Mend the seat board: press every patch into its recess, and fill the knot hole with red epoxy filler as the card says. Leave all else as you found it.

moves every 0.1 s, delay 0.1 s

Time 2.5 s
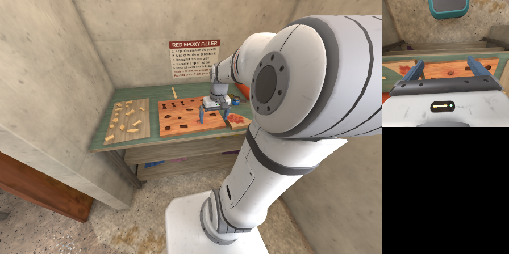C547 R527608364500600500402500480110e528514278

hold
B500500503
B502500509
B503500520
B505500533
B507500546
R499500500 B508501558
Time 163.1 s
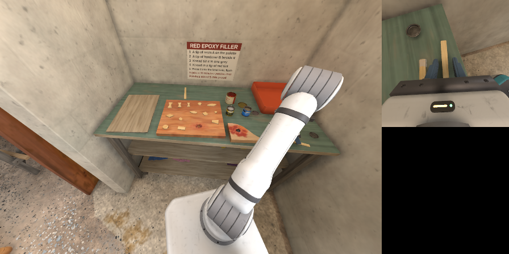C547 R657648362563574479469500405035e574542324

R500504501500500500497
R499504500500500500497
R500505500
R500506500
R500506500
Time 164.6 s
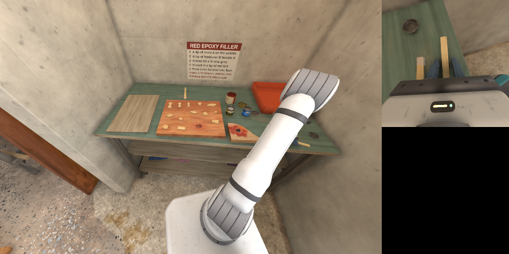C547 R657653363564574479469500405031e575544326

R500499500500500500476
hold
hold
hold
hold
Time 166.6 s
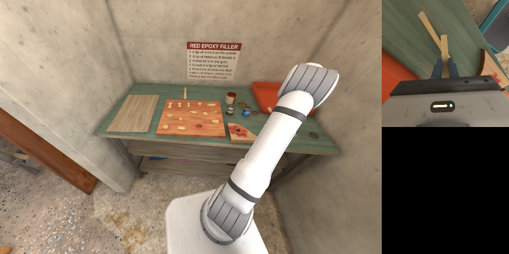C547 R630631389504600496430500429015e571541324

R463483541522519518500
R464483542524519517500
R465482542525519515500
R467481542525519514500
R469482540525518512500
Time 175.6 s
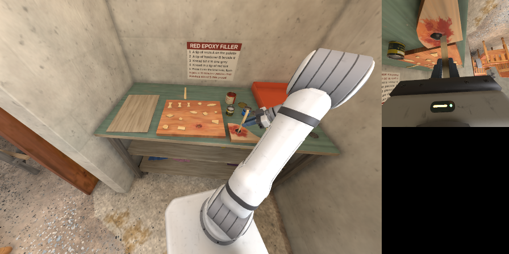C547 R573627376431569523469501405016e564529310

R502501506
R504501515
R506502521
R507501524
R507501524
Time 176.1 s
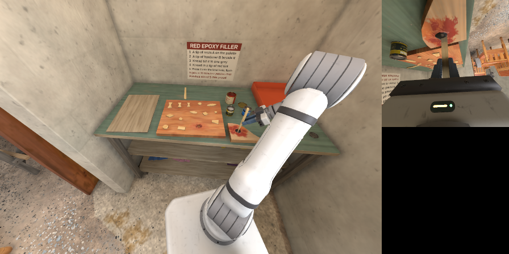C547 R575628381430569521470499405016e565531313

R506501519
R504502512
R501502503
R498501496
R495501487
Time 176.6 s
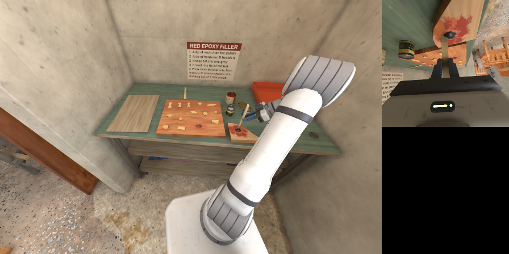C547 R577628387431569522469500405016e567534317

R494501482
R495501486
hold
hold
hold
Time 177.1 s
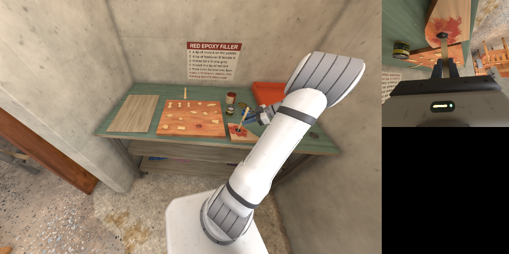C547 R575628381431569523469500405016e565531314

R499501495
R496501487
R495501483
R495501485
hold
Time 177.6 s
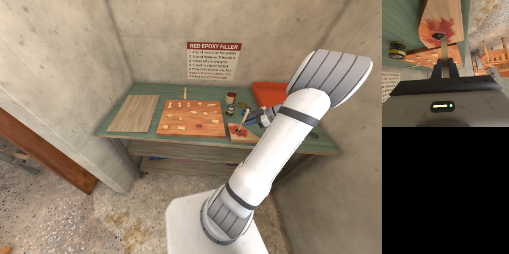C547 R573628376431569523469501405016e565529311

R500501502
R503502510499500499500
R506501518
R507502523
R507502525
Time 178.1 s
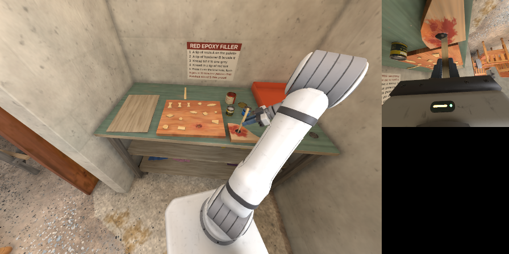C547 R575628380431569521469499405016e565530313

R507502522
R505501516
hold
R499501500501500499500
R497501491
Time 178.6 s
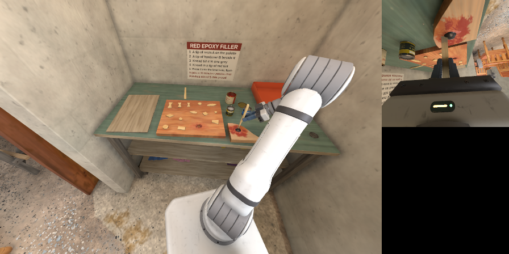C547 R577628387431569522469499405016e567534318

R494501483
R493501478
R492501477
R494501480
R495501485
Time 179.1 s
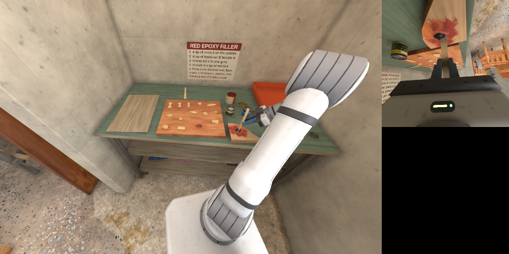C547 R574628378432570522469500405016e565530312

hold
R500502502
R503502510
R506501518
R507501524
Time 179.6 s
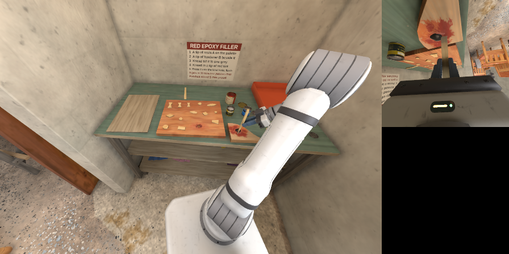C547 R574628378431569521470499405016e564529312

R507502525
R506502521
R505502516
hold
R499501500
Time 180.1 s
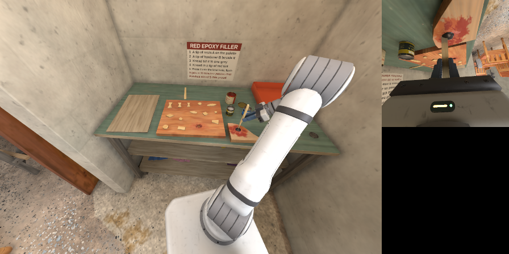C547 R577628387431569521470499405016e567534318

R497501491
R494501483
R493501478
R492501477
R493501480
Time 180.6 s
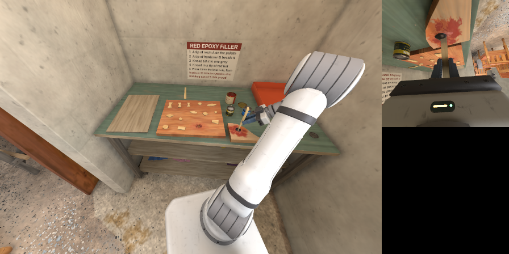C547 R575628380432569523469501405016e565531314

R495501485
hold
R500501502
R503502511
R506501518
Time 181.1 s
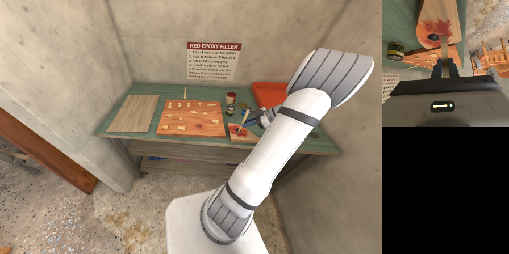C547 R573628376431569522470500405016e564529311

R507501523
R507502524
R506501521
R505501516
hold
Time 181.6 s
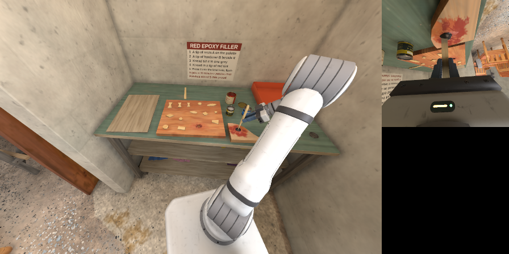C547 R577628386431569521470499405016e567533317

R499502500
R497501491
R494501483
R493501478
R492501477
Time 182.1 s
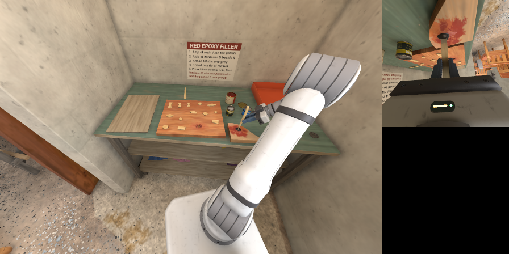C547 R575628383432569523469501405016e566532315

R493501480
R495501485
hold
R501502502
R503501510
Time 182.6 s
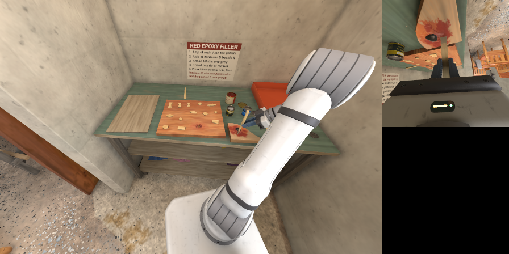C547 R573628375431569522469500405016e564529310

R505501518
R505501518
R503501510
hold
hold
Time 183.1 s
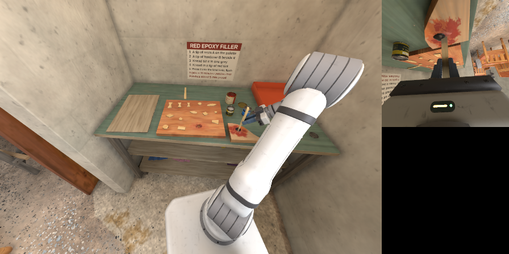C547 R575628381431569521470499405016e566531314

R501501504
R504501514
R507502523
R506502522
R504502514
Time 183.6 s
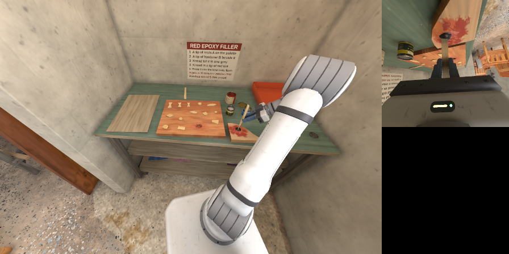C547 R577628387431569521470499405016e567533317

R501502504501501498500
R498501495
R496501486
R494501480
R493501477
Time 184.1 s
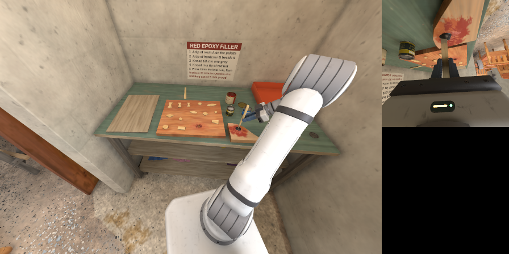C547 R576628385432570523469501405016e567533316

R492501478
R494502482
R496502488
R499502497
R501502505
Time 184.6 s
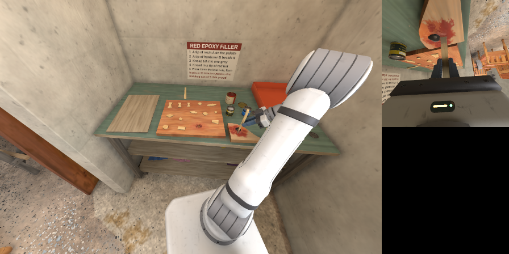C547 R573628377432570523469501405016e564529311

R504501514
R506501522
R507501524
R507502523
R506501518
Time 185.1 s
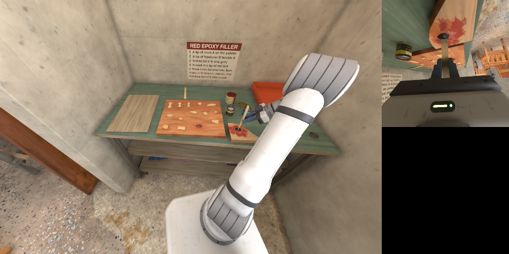C547 R576628385432570521470499405016e566532316

R504501513
R501501504
R498501495
R495501486
R493501479
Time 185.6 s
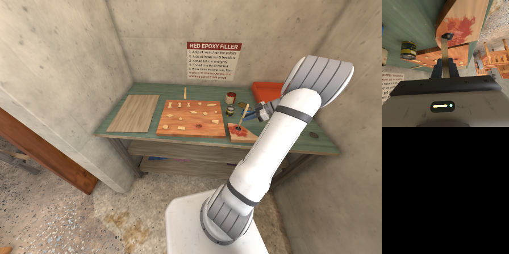C547 R577628388432570523469501405016e567534318

R493501477
R493501478
R494501482
R496501488
R499502498
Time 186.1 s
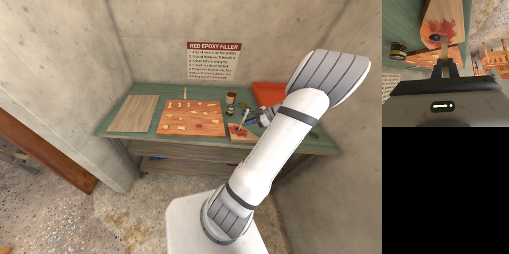C547 R574628377432570523469501405016e564529312

R502502506
R504501514
R506501521
R507501524
R507502524
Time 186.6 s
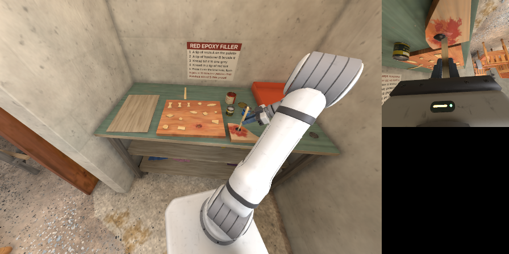C547 R575628383432570521470500405016e565531314

R506502519
R504502512
R501501503
R498501496
R496501487
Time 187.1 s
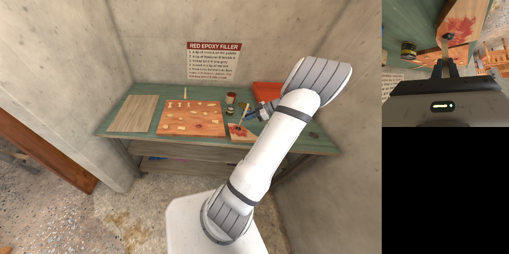C547 R577628388432570522469500405016e567535318

R494501480
R493501477
R492501477
R494501482
R496501488
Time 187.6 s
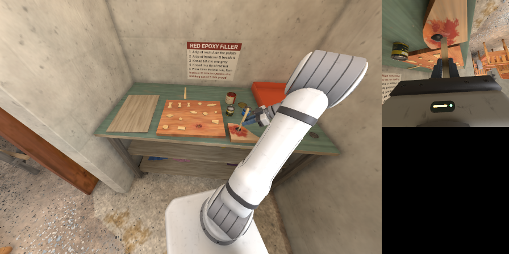C547 R574628379432570523469501405016e565530312

R499501498
R501502506
R504501515
R507501521
R507502524
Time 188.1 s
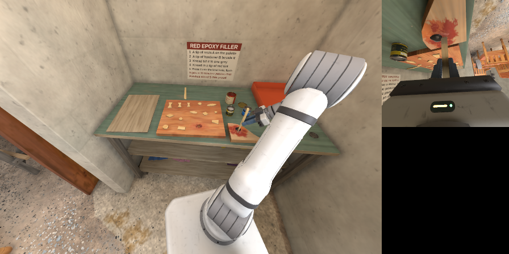C547 R575628381432570521470499405016e565530313

R507502523
R505501519
R503502513
R501502503
R499501495
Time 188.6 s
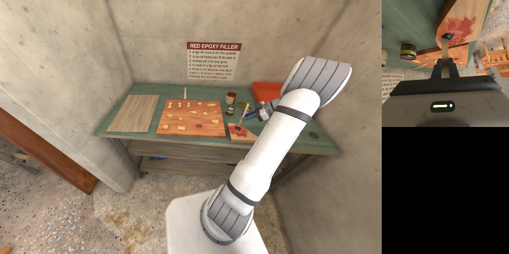C547 R577628389432570521470499405016e568535319

R496501487
R494501481
R495501486
hold
hold
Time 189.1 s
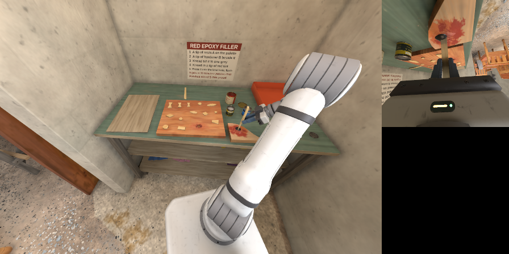C547 R575628383432570522469501405016e566532315

hold
R498501496
R496501488
R495501484
R496502486
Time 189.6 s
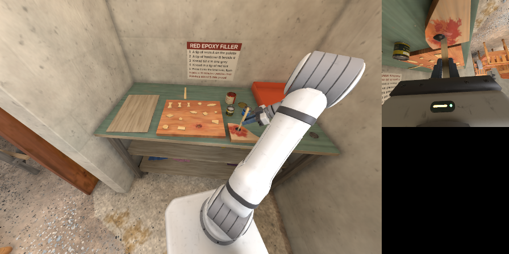C547 R574628380432570523469501405016e565531313

R498501494
R500501502499500499500
R503502510
R506502518
R507502522
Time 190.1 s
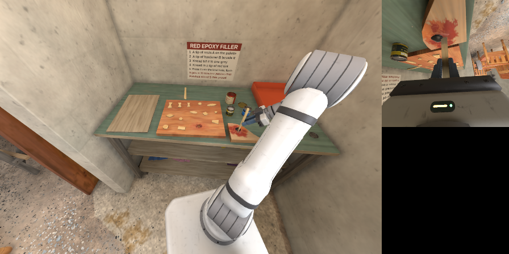C547 R575628380432571521469500405016e565530313

R507502524500500499500
R506502522
R505501517
hold
R499502499
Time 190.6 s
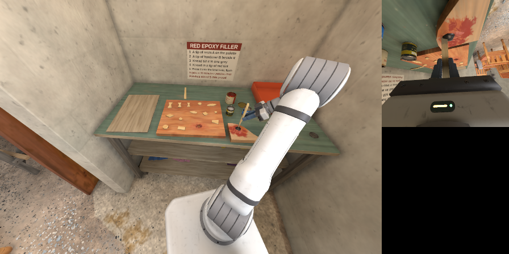C547 R578628390432571521470499405016e567535319

R497501491
R494501483
R493501478
R493501476
R494501480
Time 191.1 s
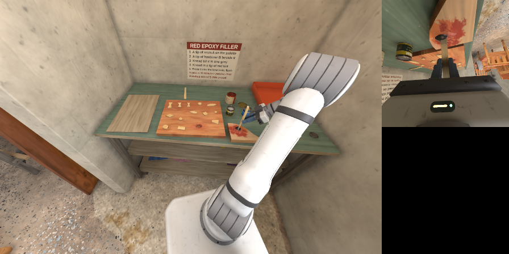C547 R575629383433571522469500405016e566532315

R495502485
hold
R500502501
R503502510
R505501518
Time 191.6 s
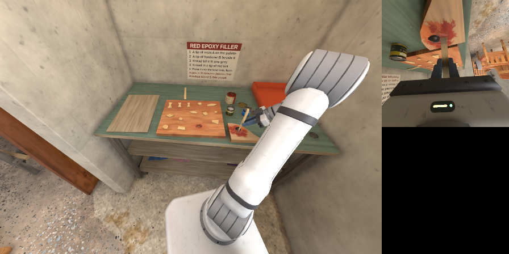C547 R574629379433571521470499405016e564530312

R507501523
R507502525
R506502522
R504501516
hold
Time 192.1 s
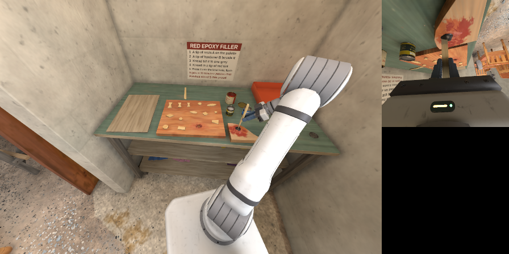C547 R577629389432571520470499405016e567534318

R500502500
R497501491
R495501483
R493501478
R493501477
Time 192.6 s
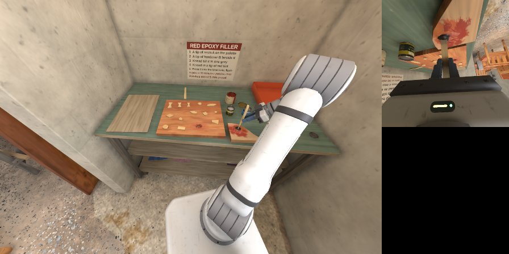C547 R576629385433571522469500405016e566533317

R494501480
R495502485
hold
R500501501
R503501510
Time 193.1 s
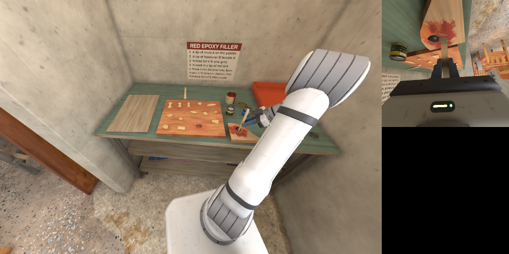C547 R574629378433571522469500405016e564529312

R505501518
R507502523
R507502524
R506501522
R505501517
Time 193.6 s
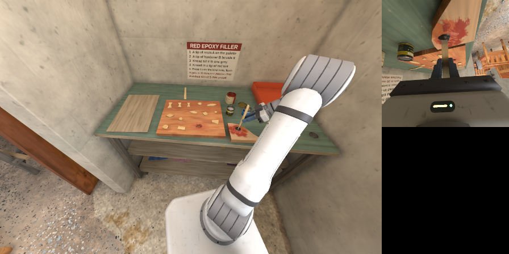C547 R577629387432571520470499405016e567533317

R502501508
R499501499
R497501491
R494501483
R494501479
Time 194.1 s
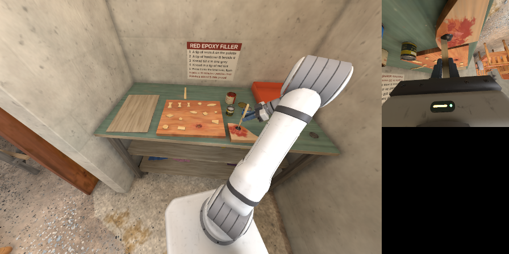C547 R577629387433571522469500405016e567534318

R494501482
R497501491
R500502503
R503501511
R504501515
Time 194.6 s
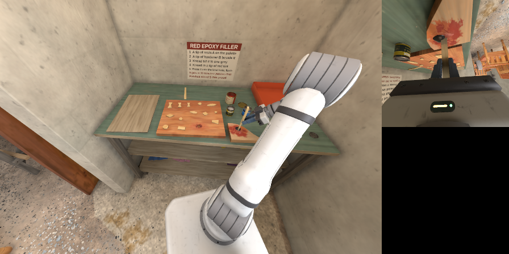C547 R575629383433571521470499405016e566531315

hold
R499502499
R498501493
hold
hold
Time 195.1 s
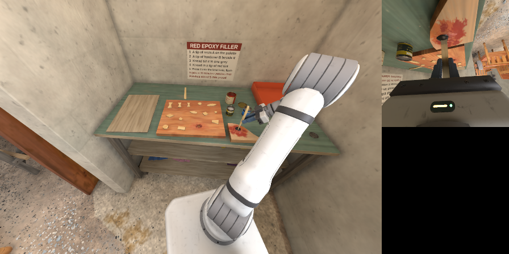C547 R576629384433571522469500405016e566532316

hold
R500498500
R500494500
R500492500
R500493500
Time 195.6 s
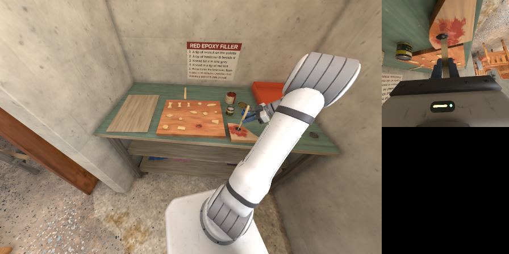C547 R576627384433571521469500405016e565532315

hold
hold
hold
R500501500
R499504500
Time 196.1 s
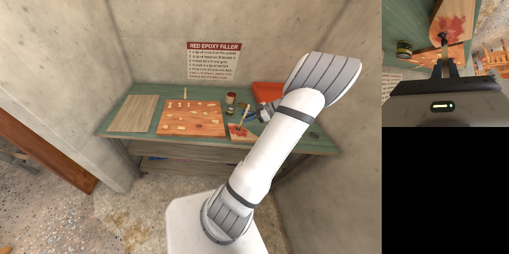C547 R576626384433571521469500405016e565531314

R499506501
R500506501
R500504500
R500503499500500499500
R499502497
